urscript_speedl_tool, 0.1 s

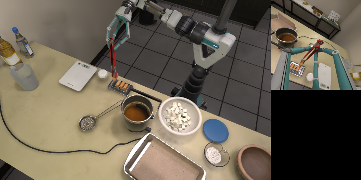R -101 675 732, -37 55 -75, -90 0 44, 8, tips 0 -23 198, 4 1 198, -3 2 200. Base. Camera 1040, 3 82 57, 100 -3 0

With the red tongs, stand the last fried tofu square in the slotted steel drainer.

speedl(in_tool([-0.132, 0.058, 0.026, -0.13, -0.04, 0.11]), a=5)
rq_move(203)
set_thumb([0.000, 0.000, 0.000])
set_index([0.000, 0.000, 0.000])
set_middle([0.000, 0.000, 0.000])
set_base([0.000, 0.000, 0.00])
